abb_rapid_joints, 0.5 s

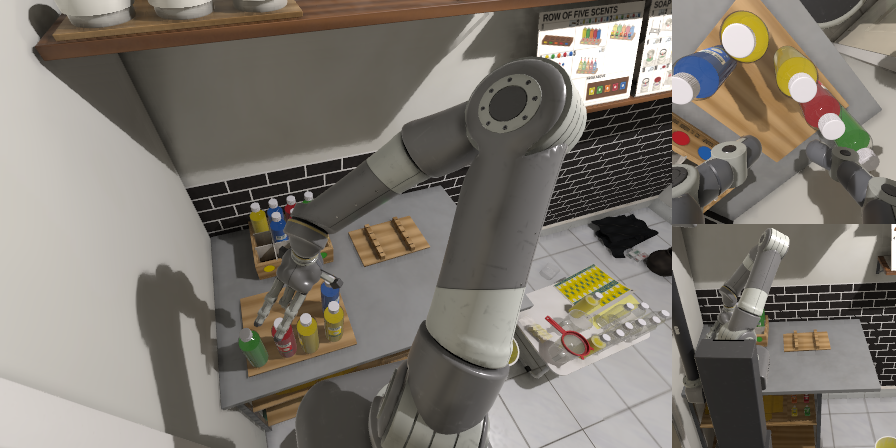R joints 40 39 63 135 -64 36 -81, 425 148 282, 4 17 -98, -73 68 9, 40, tips 0 -33 176, 30 125 157, 0 31 178, -30 122 160. Torso joints 962. Base. Camera 15 139 1028, 63 -15 -76, -23 -97 0
MoveAbsJ [40.1,38.9,62.9,135.5,-64.4,35.9,-81.2], vmax, fine, tool0;
g_MoveTo 39.8;
Set_thumb [0.0,-32.5,175.6];
Set_index [30.3,124.6,157.0];
Set_middle [0.0,30.6,178.1];
Set_ring [-30.3,121.9,159.5];
Set_torso [962.3];
Set_base [0.0,0.0,0.0];

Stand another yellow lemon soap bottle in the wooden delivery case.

MoveAbsJ [35.5,37.1,56.2,141.8,-69.8,28.6,-71.0], vmax, fine, tool0;
g_MoveTo 40.5;
Set_thumb [0.0,-32.7,175.5];
Set_index [30.3,124.5,157.1];
Set_middle [0.0,31.0,178.1];
Set_ring [-30.3,126.1,155.4];
Set_base [0.2,0.0,0.0];
